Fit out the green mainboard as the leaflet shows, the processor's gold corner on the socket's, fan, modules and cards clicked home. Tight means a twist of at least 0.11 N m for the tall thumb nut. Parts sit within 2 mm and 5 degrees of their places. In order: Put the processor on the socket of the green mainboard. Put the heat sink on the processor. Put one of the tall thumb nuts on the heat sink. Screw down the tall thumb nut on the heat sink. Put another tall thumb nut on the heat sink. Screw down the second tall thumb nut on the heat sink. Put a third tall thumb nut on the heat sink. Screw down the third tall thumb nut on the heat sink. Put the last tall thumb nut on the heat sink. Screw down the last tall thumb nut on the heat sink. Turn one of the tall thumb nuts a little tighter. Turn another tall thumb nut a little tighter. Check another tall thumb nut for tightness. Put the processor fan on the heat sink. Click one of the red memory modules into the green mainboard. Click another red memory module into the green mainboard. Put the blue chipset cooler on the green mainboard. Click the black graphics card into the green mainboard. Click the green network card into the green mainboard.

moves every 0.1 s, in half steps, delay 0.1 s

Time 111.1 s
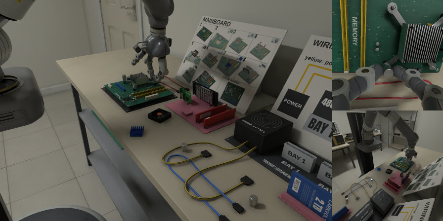C528 R486594497490599514444483581014t500480676i530625657m500517679r470621661e451468418

R497500499500582500500t500505498r500494504
R497500499500590500500t500506498i500493506m500489496r500492506
R497498499500588500500i500492506r500492506
R497498499500588500500i500492506r500492505
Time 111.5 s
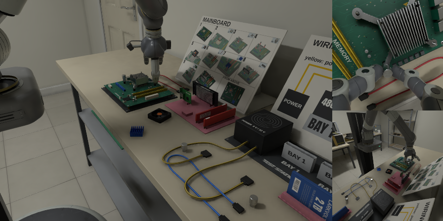C528 R486594497500599517500483599011t500481675i530618663m500515678r470614666e444463422

R498498501500588500500i500492506r500492505
R496498501500586500500i500492505r500493505
R497500503499586498500i500493504r500492505
R499498503499588498500i500497502r500494503
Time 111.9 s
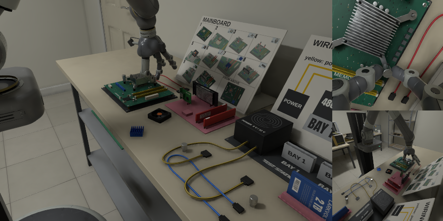C528 R486594496510599513563483576011t500481675i530608670m500515678r470606671e434459430

R499498503499572498500t500503499i500501499m500495498r500499500
R499498503499538498500t500501500i500503498m500499500r500505497
R501498502500494500500t500499500m500502500r500506497
R500500500500448500500t500498500i500502499m500503500
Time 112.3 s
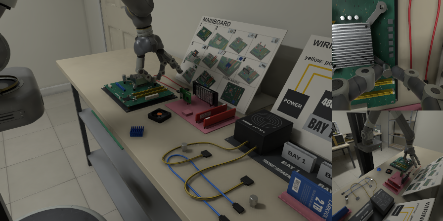C528 R485594497515599508588483545013t500480676i530607670m500516678r470604672e426458438

R502500499500420500500t500496500m500504500
R502500499500412500500
R502500499500412500500m500502500
R503502497501412502500t500500499i500506495m500503500r500507495
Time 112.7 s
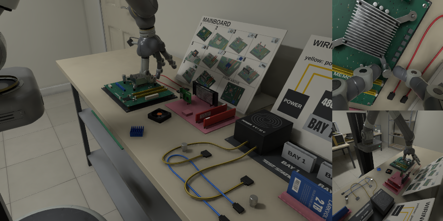C528 R485594497509599515548483586020t500476676i530609669m500519678r470607671e433458431

R504500499501412502500t500501500i500511492r500510493e555524453
R504500499501414502500t500503500i500515488m500496500r500517487
R502500499501412502500t500504501m500494500
R503500501500410500500t500504500
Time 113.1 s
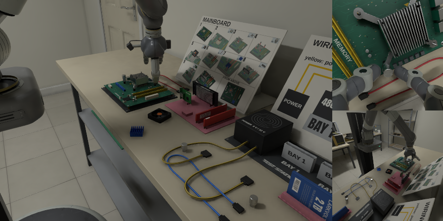C528 R486593496497599517482483597019t500477676i530621660m500519678r470619662e444463421

R503500501500430500500t500505500
R500502500501464502500t500502499i500503497m500496498
R500500500500510500500t500504498i500500499m500491496r500498502
R499500498500558500500t500505497i500496504m500489495r500493506
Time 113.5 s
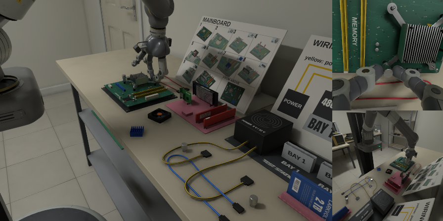C528 R486594497490598514445483582013t500481676i530620661m500517679r470623658e451468418

R497500499500584500500t500504498i500493505r500490508
R497500499500590500500t500505498i500493505m500489496r500490508
R497498499500588500500i500492505r500492506
R498498501500588500500i500492505r500493505
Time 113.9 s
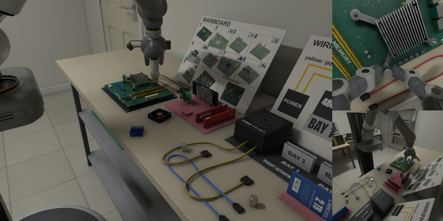C528 R486594497500599517504483598011t500481675i530612667m500515678r470614666e444463422

R498498501500588500500i500492505r500496503
R496498501499586498500i500492505
R499498503499586498500i500493504r500499501
R499498503500586500500
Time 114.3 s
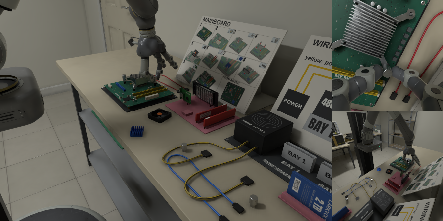C528 R486594497511599513565483574011t500480675i530603673m500515678r470609670e433458431

R499498503500564500500
R499498503499528498500i500497501m500491497
hold
hold
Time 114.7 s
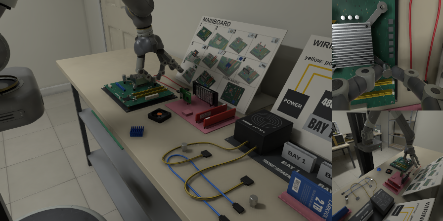C528 R486594497515599508588483544011t500480675i530598675m500515678r470608670e427458438

R501500502500500500500t500505499i500499501m500494498
R501500502500498500500t500501499i500501500m500498499
R500500500500464500500t500499500m500501500
R500500500500428500500t500498500m500503500
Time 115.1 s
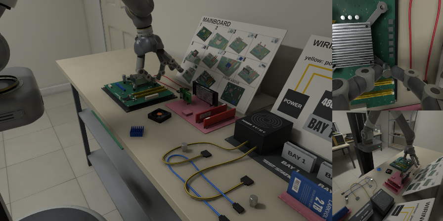C528 R485594497515599508586483548012t500479675i530598675m500515678r470608670e427458438

R501500497500414500500t500497500m500504500
R503500497500412500500t500497500
R502500499501412502500t500498500i500505497m500504500r500503498
R502500499501412502500t500499500i500514491m500503500r500509493
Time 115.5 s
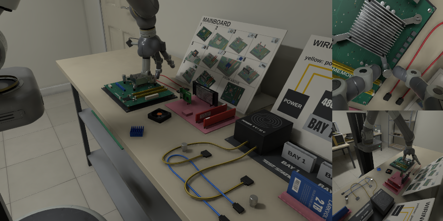C528 R486594497507599515539483591019t500476676i530598675m500519678r470608670e434459429

R504500499501412502500i500520487r500512491
R504500499501412502500t500504500i500522484m500495500r500514488
R503500501500412500500m500495500r500512490
R503502501500418500500t500504500m500495500e542534476
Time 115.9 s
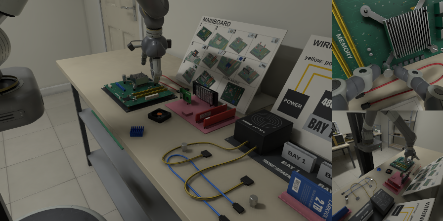C528 R486593496495599516472483594018t500477676i530620661m500519678r470619662e445464421

R501502502501450502500t500504500m500497500
R502500499501490502500t500501500i500501500m500497499
R499500498500540500500t500503499i500496504m500492497r500499501
R497500499500578500500t500505498i500493506m500488495r500493505
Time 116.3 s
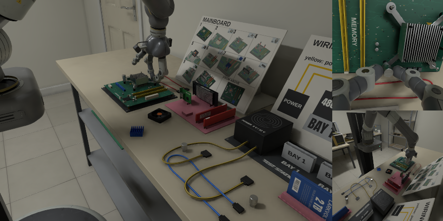C528 R486594497491598515449483584013t500480676i530625656m500517679r470624658e451469418

R497498499500588500500i500490508m500489496r500490508
R497498499500588500500t500506498i500490508m500489496
R497498499499588498500i500493505r500492506
R498498501499588498500i500497502r500492505
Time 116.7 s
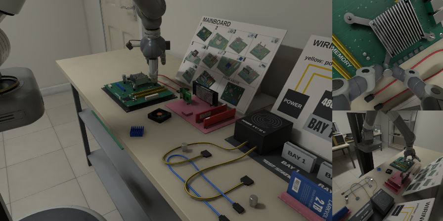C528 R486594497502599517514483598011t500481675i530611668m500515678r470615665e442462422

R498498501500588500500i500498501r500492505
R498498501500586500500i500497502r500492505
R497498503500586500500i500496502m500491497r500492505
R499498503499576498500t500504499i500497502m500494498r500496502
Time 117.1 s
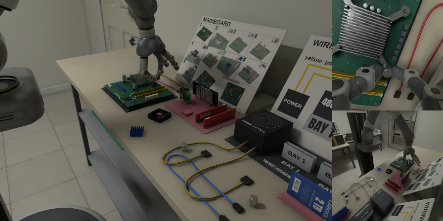C528 R486594496512599512572483567011t500480676i530608670m500515678r470605671e432458432

R499498503499544498500t500501500i500501499m500499500r500502498
R501498502500504500500t500499500i500503498m500501500r500506497
R500500500500458500500t500498500m500503500
R502500499500424500500t500497499m500504499
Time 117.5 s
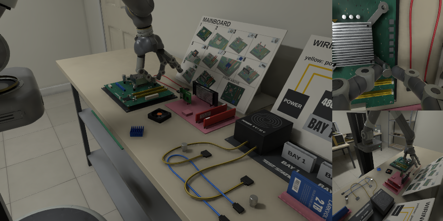C528 R486593497514599509585483550014t500479676i530608670m500516678r470607671e427458437

R502500499500414500500t500497499
R501502497500412500500r500499500
R501502497501412502500t500499500i500504497m500503500r500504497
R504500499501412502500i500510493r500510492
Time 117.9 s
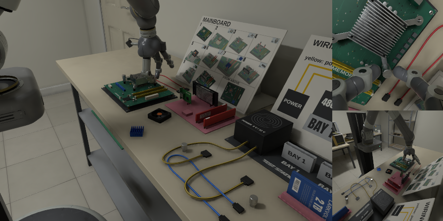C528 R485594497506599515535483592020t500476675i530608670m500519677r470607671e435459429

R504500501501412502500i500516488m500500501r500517487
R503500501501412502500t500504501m500496501
R502500499500410500500
R502500499500424500500t500504500m500495500
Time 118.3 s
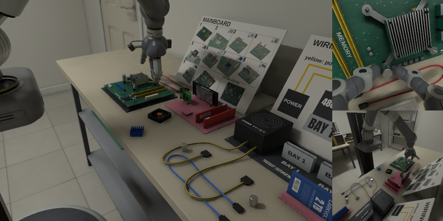C528 R486593497494599516468483593019t500477676i530623659m500519678r470623658e446464420

R503500501501458502500t500501499m500498499r500501499
R500500500501500502500t500503499i500499501m500493498r500499500
R499500498500548500500t500506498i500495504m500490496r500495504
R497500499499580498500i500492506m500489496r500493506
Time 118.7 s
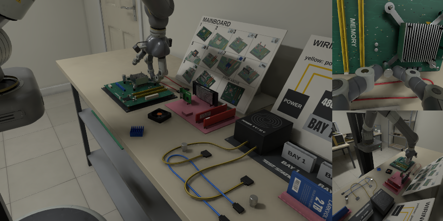C528 R486594497491598515451483586013t500480675i530624658m500517678r470623658e450468418

R497500499499590498500t500506498i500492506m500489496r500492506
R497498499500590500500i500492506r500492506
R498498501500588500500i500492505r500492506
R498498501500588500500i500492505r500492505
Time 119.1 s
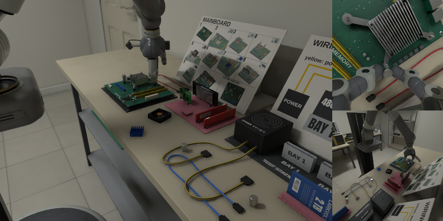C528 R486594497502599517517483597011t500481675i530614665m500515678r470614665e441462424

R498498501500586500500i500492505r500492505
R498500501499586498500i500492505r500492505
R499498503499588498500i500492505r500492505e460492542
R499498503499572498500t500503499i500497501m500495498r500497502
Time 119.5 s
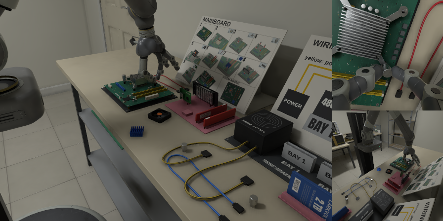C528 R486594496512599511575483564011t500481675i530605671m500515678r470605671e431458433

R499500503500538500500t500501500i500504497m500499500r500503498
R501500502500494500500t500499500m500502500
R500500500500448500500t500498500i500505497m500503500
R502500499500420500500t500496500m500504500
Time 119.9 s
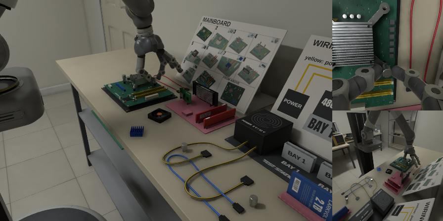C528 R485594497514599509583483552014t500479676i530606670m500516678r470606671e428458437

R503500497500412500500r500501499
R501500497500410500500m500502500
R502500499501412502500t500500499i500508496m500503500r500508495
R504500501501414502500t500501500i500510494r500512492
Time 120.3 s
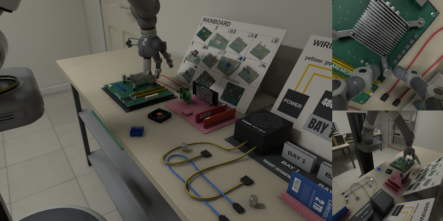C528 R485593497506599516532483593020t500476676i530607669m500519678r470607670e436459428

R504502499501412502500t500503500i500515489m500496500r500516488
R502502499501410502500t500504500
R503500501501410502500t500504500r500507494
R503500501500430500500t500505500m500497500
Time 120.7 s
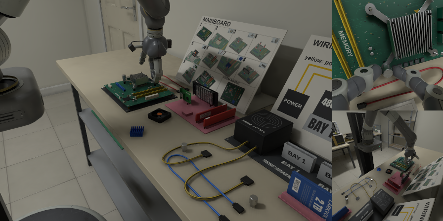C528 R486594497494599516465483592016t500479676i530622659m500518678r470623658e446465420

R502500499500466500500t500501500m500497499r500501500
R500500500500510500500t500503499i500496503m500492497r500496504
R497500499500558500500t500504498i500493506m500489496r500493506
R497500499500584500500i500492506r500490508
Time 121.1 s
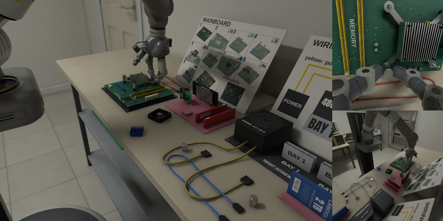C528 R486594497492599515454483587012t500481676i530622659m500516678r470623659e450468418

R497498499500590500500t500506498i500492506m500489496r500491507
R497498499502588499500i500492506r500492506
R497498499502588499500i500492505r500492505
R498498501500588500500i500492505r500492505
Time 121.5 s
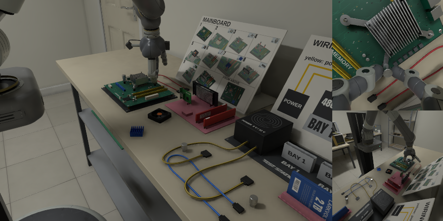C528 R486594496503598517520483596011t500481675i530613666m500515678r470612667e441461424

R496498501498586501500i500492505r500492505
R497498503499586498500i500492505r500492505
R499498503499586498500i500492504m500491497
R499498503499564498500t500503499i500499501m500496499r500499500
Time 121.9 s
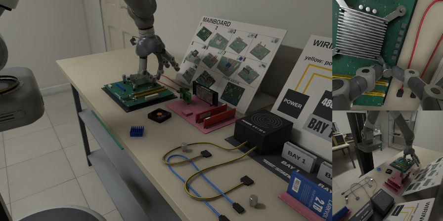C528 R486594496513599511577483562011t500481676i530603672m500515678r470603673e431458433

R499500503499532498500t500500499i500505497m500501500r500505497
R501500502500486500500t500498500m500502500
R501500502500440500500t500497500m500503500r500504498
R503500497500418500500t500496500m500504500
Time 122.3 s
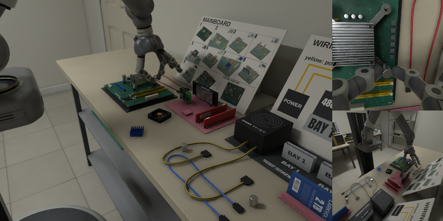C528 R485594497514599510582483555014t500479676i530606671m500517678r470606671e427458437

R503500497500412500500
R502500499500410500500t500499500i500503498m500503500r500503498e551516448
R502500499501412502500i500510493m500502500r500510493
R504500499501414502500i500513491r500512491
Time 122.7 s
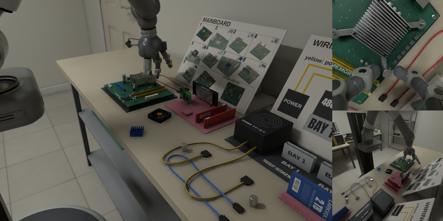C528 R485594497506599516529483594021t500476676i530608669m500520678r470608670e436459427

R504500499501412502500t500504500i500515488m500495500r500516488
R503500501501412502500
R503500501500412500500t500504500i500506495
R502502499500436500500t500504500m500497500
